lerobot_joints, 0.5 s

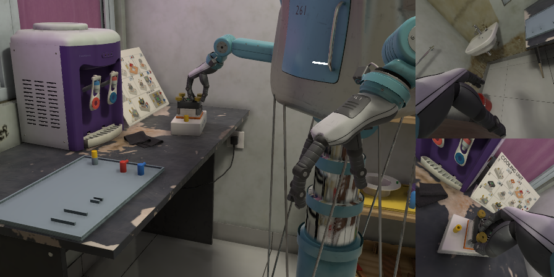R joints -32 9 59 110 28 -59 12, 122 -614 841, -1 0 -100, 52 -85 0, 25, tips 15 26 124, 24 67 125, 7 67 125. L joints -21 56 3 134 29 -64 38, 350 340 921, 0 0 -100, -100 0 0, 96, tips 15 12 123, 21 -106 124, 4 -106 125. Torso joints 379. Base. Camera 740 742 1163, -42 -86 -31, -90 43 2
{"right_j1.pos": -32.2, "right_j2.pos": 9.1, "right_j3.pos": 59.4, "right_j4.pos": 110.1, "right_j5.pos": 27.7, "right_j6.pos": -59.3, "right_j7.pos": 12.0, "right_grip.pos": 26, "right_thumb_x.pos": 15.3, "right_thumb_y.pos": 26.5, "right_thumb_z.pos": 124.3, "right_index_x.pos": 24.2, "right_index_y.pos": 66.7, "right_index_z.pos": 125.4, "right_middle_x.pos": 6.6, "right_middle_y.pos": 67.0, "right_middle_z.pos": 124.8, "left_j1.pos": -21.0, "left_j2.pos": 56.0, "left_j3.pos": 3.0, "left_j4.pos": 133.8, "left_j5.pos": 28.7, "left_j6.pos": -63.6, "left_j7.pos": 38.1, "left_grip.pos": 100, "left_thumb_x.pos": 15.2, "left_thumb_y.pos": 12.0, "left_thumb_z.pos": 123.1, "left_index_x.pos": 21.2, "left_index_y.pos": -105.6, "left_index_z.pos": 124.2, "left_middle_x.pos": 4.1, "left_middle_y.pos": -106.2, "left_middle_z.pos": 125.3, "t1.pos": 379.3, "forward.pos": 0.0, "left.pos": 0.0, "turn_left.pos": 0.0}

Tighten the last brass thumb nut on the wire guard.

{"right_j1.pos": -46.7, "right_j2.pos": 30.0, "right_j3.pos": 55.8, "right_j4.pos": 86.5, "right_j5.pos": 90.2, "right_j6.pos": -57.4, "right_j7.pos": -63.8, "right_grip.pos": 26, "right_thumb_x.pos": 15.4, "right_thumb_y.pos": 26.5, "right_thumb_z.pos": 124.3, "right_index_x.pos": 24.1, "right_index_y.pos": 66.0, "right_index_z.pos": 125.3, "right_middle_x.pos": 6.6, "right_middle_y.pos": 67.1, "right_middle_z.pos": 124.8, "left_j1.pos": -20.9, "left_j2.pos": 55.9, "left_j3.pos": 2.8, "left_j4.pos": 133.7, "left_j5.pos": 28.6, "left_j6.pos": -63.6, "left_j7.pos": 38.1, "left_grip.pos": 100, "left_thumb_x.pos": 15.2, "left_thumb_y.pos": 11.9, "left_thumb_z.pos": 123.1, "left_index_x.pos": 21.2, "left_index_y.pos": -105.6, "left_index_z.pos": 124.3, "left_middle_x.pos": 4.1, "left_middle_y.pos": -106.2, "left_middle_z.pos": 125.3, "t1.pos": 379.6, "forward.pos": 0.2, "left.pos": 0.0, "turn_left.pos": 0.0}
